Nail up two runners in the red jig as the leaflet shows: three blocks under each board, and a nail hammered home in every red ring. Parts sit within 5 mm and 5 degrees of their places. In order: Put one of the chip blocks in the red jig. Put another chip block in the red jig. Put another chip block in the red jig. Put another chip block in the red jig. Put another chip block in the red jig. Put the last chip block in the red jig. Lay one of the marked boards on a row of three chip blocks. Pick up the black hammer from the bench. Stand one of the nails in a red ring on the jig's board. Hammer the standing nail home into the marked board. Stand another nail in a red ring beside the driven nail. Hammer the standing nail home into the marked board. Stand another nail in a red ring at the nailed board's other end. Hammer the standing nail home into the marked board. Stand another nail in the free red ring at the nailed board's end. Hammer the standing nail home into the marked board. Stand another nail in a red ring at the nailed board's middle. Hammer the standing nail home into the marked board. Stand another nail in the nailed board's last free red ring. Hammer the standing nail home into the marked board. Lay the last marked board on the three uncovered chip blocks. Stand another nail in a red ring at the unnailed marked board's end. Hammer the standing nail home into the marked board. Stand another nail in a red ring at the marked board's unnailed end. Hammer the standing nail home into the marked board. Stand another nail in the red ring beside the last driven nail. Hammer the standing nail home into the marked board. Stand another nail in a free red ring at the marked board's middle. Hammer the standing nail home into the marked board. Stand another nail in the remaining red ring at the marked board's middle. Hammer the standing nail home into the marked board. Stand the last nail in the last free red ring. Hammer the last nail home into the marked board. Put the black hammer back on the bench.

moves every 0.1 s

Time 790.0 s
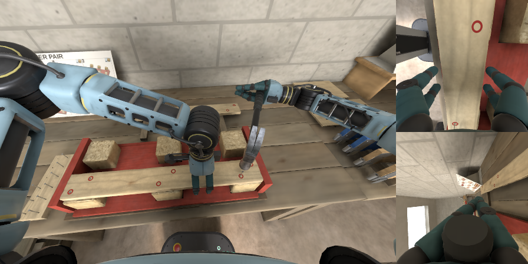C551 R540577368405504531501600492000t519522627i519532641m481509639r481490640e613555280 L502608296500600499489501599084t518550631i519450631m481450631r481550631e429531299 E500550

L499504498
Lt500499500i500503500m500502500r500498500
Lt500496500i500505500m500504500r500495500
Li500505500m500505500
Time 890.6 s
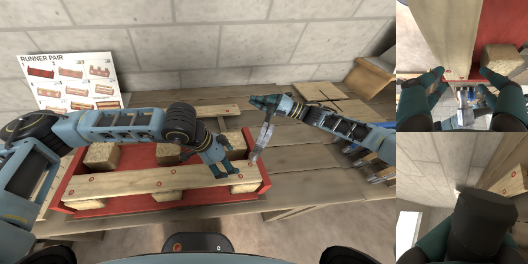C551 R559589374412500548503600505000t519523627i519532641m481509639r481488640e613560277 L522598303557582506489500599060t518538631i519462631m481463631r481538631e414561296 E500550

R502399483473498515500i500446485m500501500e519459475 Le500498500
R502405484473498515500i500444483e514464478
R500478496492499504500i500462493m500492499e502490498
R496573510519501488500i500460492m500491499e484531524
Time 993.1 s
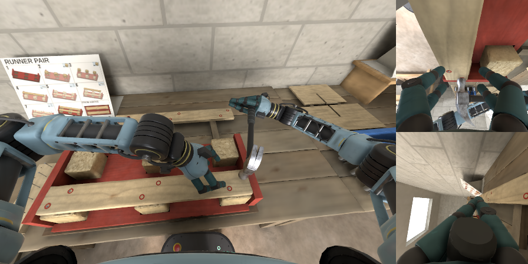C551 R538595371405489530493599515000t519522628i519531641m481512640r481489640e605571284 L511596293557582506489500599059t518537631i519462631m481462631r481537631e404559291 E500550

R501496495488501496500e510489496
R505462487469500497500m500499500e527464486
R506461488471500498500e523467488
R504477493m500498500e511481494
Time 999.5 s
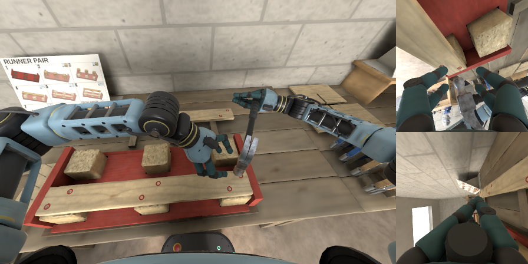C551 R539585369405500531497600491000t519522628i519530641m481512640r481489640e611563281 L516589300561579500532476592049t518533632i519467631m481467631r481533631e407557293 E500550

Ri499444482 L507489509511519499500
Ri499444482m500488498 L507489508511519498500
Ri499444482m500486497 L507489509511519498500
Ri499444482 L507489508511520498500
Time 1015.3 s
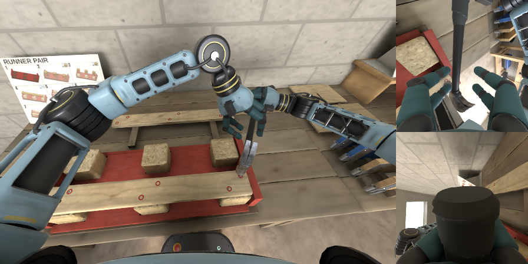C551 R537580363405500530501600502000t519522628i519530641m481512639r481489640e614559277 L534574317554582480579443477043t519530631i519470631m481471631r481529631e436552303 E500550

Ri500442480m500492499 L475476502495492501500
Ri500442481m500492499 L481489496493487501500m500496500
Ri500442480 L487502490490483502500
Ri500442481m500491498 L490510488489481502500
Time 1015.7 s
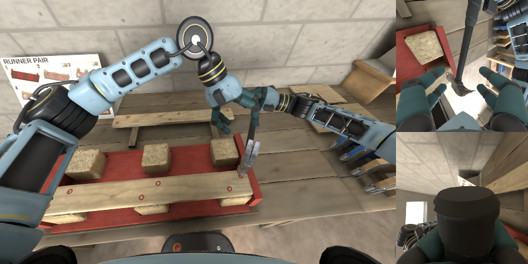C551 R537580363405500530501600502000t519521628i519530641m481511639r481489640e614559277 L527569317556581481581442492059t519538631i519462631m481462631r481537631e429550302 E500550

Ri500442480 L491512487489480502500r500501500
Ri500442481 L491512487489480501500
Ri500442480 L491512487489479501500
Ri500442481m500492499 L491512487488479502500
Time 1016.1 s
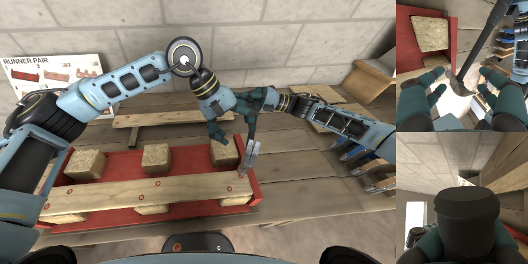C551 R537580363405500530501600502000t519521628i519530641m481510639r481489640e614559277 L525573313558580484581444517060t519538631i519462631m481462631r481538631e422553300 E500550

Ri500442480 L491512488488480502500
Ri500442481 L491511488489480502500
Ri500442480m500491498 L490512488489480501500e484501494
Ri500442481m500491498 L490512487489480501500
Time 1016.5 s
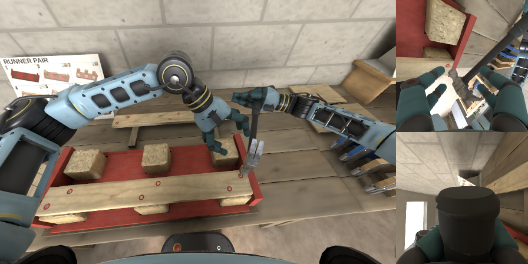C551 R537580363405500530501600502000t519521628i519530641m481512640r481489640e614559277 L522577309560579488574450544060t519538631i519462631m481462631r481538631e417554298 E500550

Ri500442480 L490511487489480501500
Ri500442481m500490498 L491511487489480502500
Ri500442480 L491511487489480502500
Ri500442481 L491512487489480502500
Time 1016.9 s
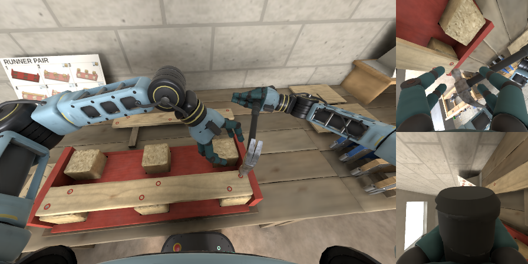C551 R537581363405500530501600502000t519521628i519530641m481513640r481489640e614560277 L519582305562579494559460570060t519538631i519462631m481462631r481538631e411554296 E500550

Ri500442480m500488497 L491512487489480502500
Ri500442481 L491511488489480502500
Ri500442480 L491512488488480501500
Ri500442481 L491512488488480501500
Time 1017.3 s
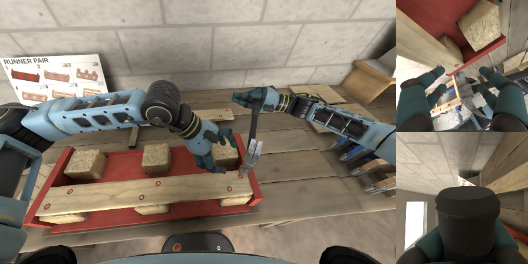C551 R537581363405500530501600502000t519521628i519530641m481509639r481489640e614560277 L517587301561579498540471587060t519538631i519462631m481462631r481538631e408555294 E500550

Ri500442480 L491511487489480501500
Ri500442481 L491511487489480502500
Ri500442480 L492511487489480502500
Ri500442481 L492512488489479502500
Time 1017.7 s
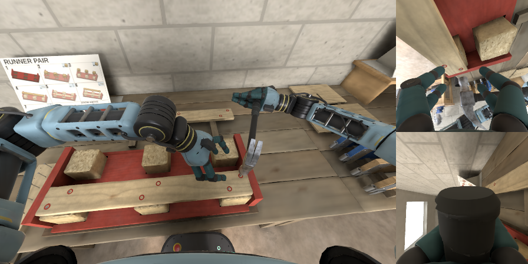C551 R537581363405500530501600502000t519521628i519530641m481509639r481489640e614560277 L514591297560580502517485597060t519538631i519462631m481462631r481538631e405556292 E500550

R499504498494500501500i500442480m500493499 L491512488489479502500
R500515498491501503500i500442481 L491512488489480502500
R500520498489502504500i500442480 L492509489491483501500e496501497
R500515498i500442481m500493499 L495506493494490501500
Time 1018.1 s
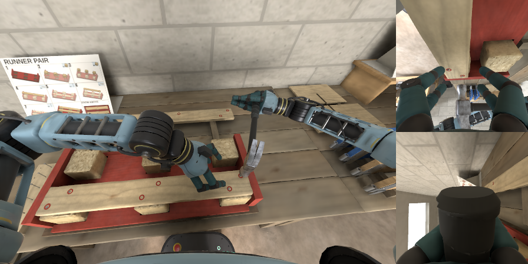C551 R537585363405499531498600498000t519521628i519530641m481512640r481489640e614562277 L511595293558581506492498600060t519538631i519462631m481462631r481538631e403558291 E500550

Ri500442480 L498502496
R499500498i500442481
Ri500442480 L499499499500500500500
Ri500442481 L499499499
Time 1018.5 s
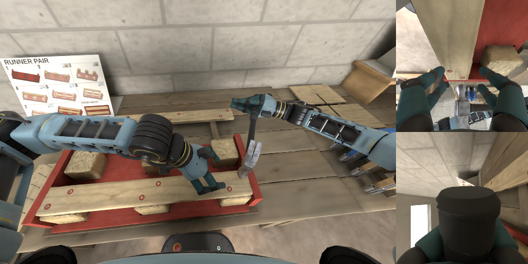C551 R538587363405498531497600496000t519521628i519530641m481514640r481489640e614563277 L511596293557582506489500599060t519538631i519462631m481462631r481538631e403557291 E500550

Ri500442480
R499498499i500442481
R499497499i500442480
Ri500442481m500490498
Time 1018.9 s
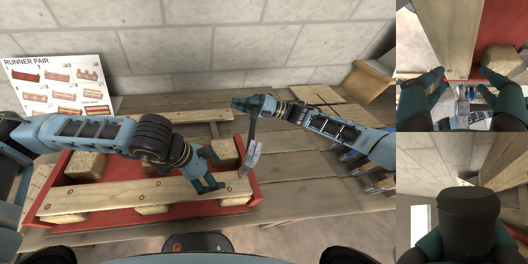C551 R538587363405498531497600496000t519521628i519530641m481514640r481489640e614563277 L511596293557582506489500599060t519538631i519462631m481462631r481538631e403557291 E500550

Ri500442480
Ri500442481
Ri500442480
Ri500442481m500490497
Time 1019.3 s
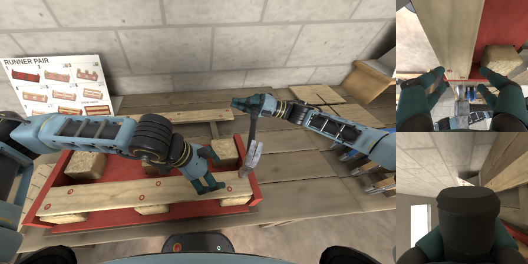C551 R538587363405498531497600496000t519521628i519530641m481513640r481489640e614563277 L511596293557582506489500599060t519538631i519462631m481462631r481538631e403557291 E500550

R499493498494500500500i500442480
R499457494487499503500i500442481m500489496
R498426489482498506500i500442480m500488496
R494480495500499500500i500442481m500492498
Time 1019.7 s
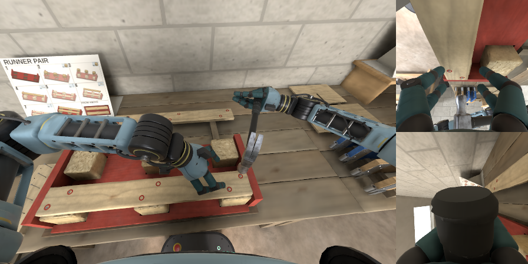C551 R538576362405498531494599489000t519521628i519530641m481509638r481489640e616558275 L511596293557582506489501599060t519538631i519462631m481462631r481538631e403557291 E500550

R491574504526502490500i500442480m500495499e481536516
R491609509532503487500i500442481m500496499e473552522
R495571507i500442480m500496500e482533513
R501471497490500503500i500442481m500500501e508484495
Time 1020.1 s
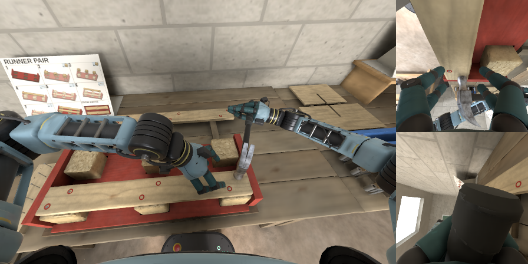C551 R535598364405498532503599515000t519522628i519531641m481503637r481487640e610569279 L511596293557582506489501599060t519538631i519462631m481462631r481538631e403557290 E500550

R506387486465497511500i500441480m500506502r500504499e525446482
R504420488478498508500i500442481m500507502r500503499e518464486
R497529500510501496500i500454489m500501500e491516507
R493599509528503489500i500463493m500497499e475547519
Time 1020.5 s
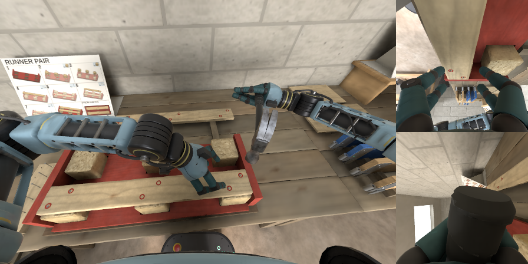C551 R537578363405498531497600497000t519522628i519531641m481511640r481490639e615560277 L511596293557582506489500599060t519538631i519462631m481462631r481538631e403557292 E500550

R495583509524502491500i500459492e478539515
R500492500497501501500i500456491m500501500e502496500
R505398488468498510500i500454490m500500501r500502500e524452482
R505405487472498509500i500450488r500502500e521457485
